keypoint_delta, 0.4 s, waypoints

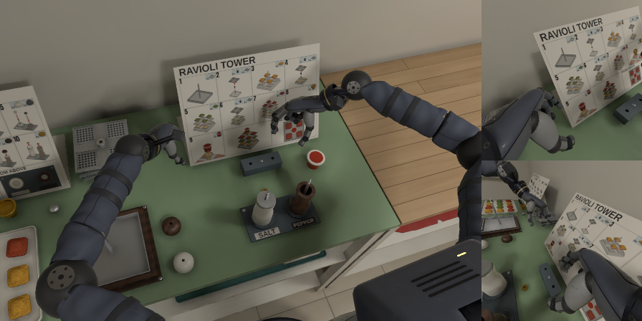R 194 862 611, -22 89 -40, -87 0 49, 64, tips 15 7 124, 24 86 125, 7 86 125, -10 40 66, -21 40 60. L -96 893 570, 45 89 5, 12 0 -99, 39, tips 14 -9 124, 15 -83 125, 6 -44 74, -10 -40 66, -21 -39 59. Base. Camera 1015, 6 85 52, 100 -7 0

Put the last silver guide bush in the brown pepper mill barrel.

R500501500504500498496500503i500500500m500500500r500500500l499500499 L467527526507501557464501533t500500500i500500500m500500500r500500500l500500500 B500500500
